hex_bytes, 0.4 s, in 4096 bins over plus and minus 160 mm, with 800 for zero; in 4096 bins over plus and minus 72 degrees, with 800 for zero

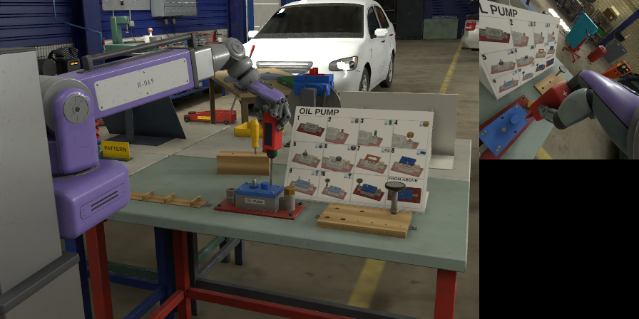R 83 304 1438, 0 100 2, 99 0 -14, 28, tips 38 23 120, 18 70 123, 4 63 121, -8 29 64, -17 31 56. Base. Camera 563, -1 27 96, 100 3 0

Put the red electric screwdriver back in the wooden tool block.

AD96DE6D48097FC659CB77BD7FC80A80F800806800800800800800800800800800800800800
